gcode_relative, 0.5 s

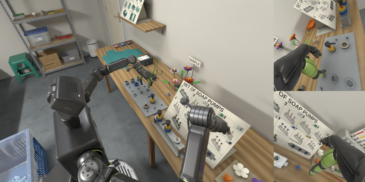R 530 -309 270, 0 0 -100, 100 0 0, 96, tips 15 -12 123, 21 106 124, 4 106 125, -13 107 122, -28 104 102. L 553 306 123, 0 -1 -100, -55 83 -1, 51, tips 15 -14 124, 23 -80 126, 6 -80 125, -10 -40 66, -21 -39 59. Base. Camera 134 -522 849, 29 71 -65, 89 -45 -9

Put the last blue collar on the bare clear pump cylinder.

T2 G91 G1 X-7.5 Y109.8 Z-24.4 A-0.4 B0.0 C4.7 S51.0
